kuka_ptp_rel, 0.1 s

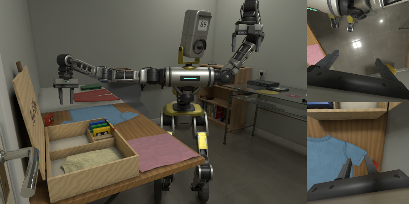R joints 110 91 -86 67 -99 106 -65, 321 -661 145, 11 -3 -99, 64 -76 10, 39. L joints 13 142 34 97 -24 115 -145, 223 259 408, 0 0 -100, 0 100 0, 110. Torso joints 265. Base. Camera 1303 -195 423, -96 -2 -27, -2 100 1

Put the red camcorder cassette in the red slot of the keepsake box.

R: PTP_REL {A1 -0.08, A2 0.29, A3 0.47, A4 -1.15, A5 -1.53, A6 -0.56, A7 1.44}
R: GRIP(39.4)
